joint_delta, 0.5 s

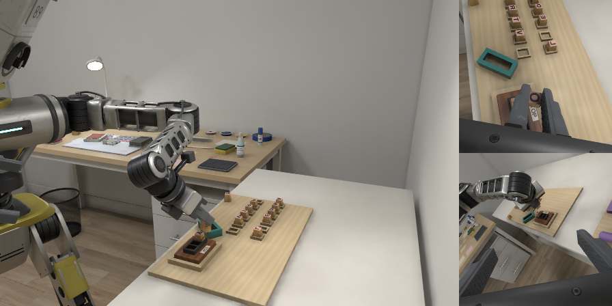R joints 33 31 -1 132 -90 88 14, 371 -101 276, 27 87 -42, 80 -44 -40, 110. L joints 88 32 -97 97 -119 115 138, 481 254 111, 14 66 -74, 98 -21 0, 17. Torso joints 345. Base. Camera 991 -317 508, -58 76 -30, 80 61 -1

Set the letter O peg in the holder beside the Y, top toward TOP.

R500500500499501500500500 L578385351346734485720483 B500500500
